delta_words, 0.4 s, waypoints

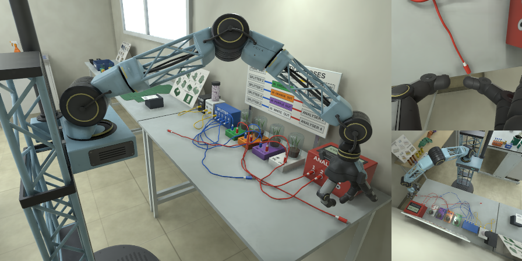R 480 581 647, 4 100 -4, 96 -2 29, 22, tips 0 -24 158, 30 125 157, 0 22 160, -30 122 160. Base. Camera 659, 0 43 90, 100 0 0

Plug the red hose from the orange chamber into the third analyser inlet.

R right 21 down 35 away 10 tipnear 1 cw 3 tipright 2 open 1t500500500i500500500m500500500r500504496 B500500500
